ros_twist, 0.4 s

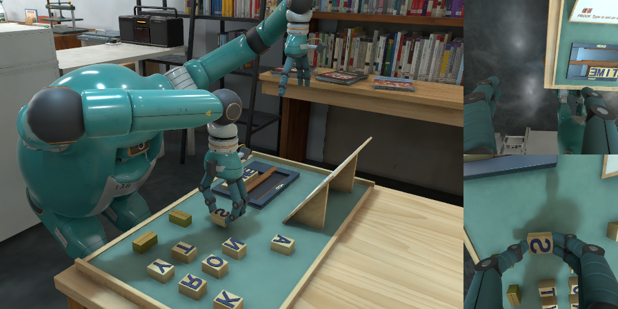R 522 -104 788, 0 -1 -100, 100 -6 0, 35, tips 0 -27 145, 12 25 147, -12 25 147. L 464 340 974, 0 0 -100, 0 -100 0, 126, tips 0 75 145, 12 -74 147, -12 -74 147. Base. Camera 953 -725 1242, -51 77 -39, 83 56 1

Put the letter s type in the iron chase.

right_twist: {linear: {x: -0.006, y: 0.090, z: 0.058}, angular: {x: 0.00, y: -0.01, z: 0.04}}
right_gripper: {position: 0.020}
right_thumb: {thumb_x: 0.000, thumb_y: 0.000, thumb_z: 0.000}
right_index: {index_x: 0.000, index_y: 0.000, index_z: 0.000}
right_middle: {middle_x: 0.000, middle_y: 0.000, middle_z: 0.000}
left_twist: {linear: {x: 0.000, y: 0.000, z: 0.000}, angular: {x: 0.00, y: 0.00, z: 0.00}}
left_gripper: {position: 0.126}
left_thumb: {thumb_x: 0.000, thumb_y: 0.000, thumb_z: 0.000}
left_index: {index_x: 0.000, index_y: 0.000, index_z: 0.000}
left_middle: {middle_x: 0.000, middle_y: 0.000, middle_z: 0.000}
cmd_vel: {linear: {x: 0.000, y: 0.000}, angular: {z: 0.000}}
